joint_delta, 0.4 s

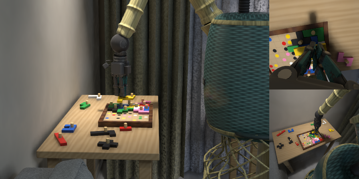R joints 152 3 13 128 -20 -27 54, 568 -139 93, 0 -1 -100, -44 -90 1, 6. Torso joints 497. Camera 406 1597 502, 5 -97 -22, -100 -5 0

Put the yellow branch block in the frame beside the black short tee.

R459452564422530467536494
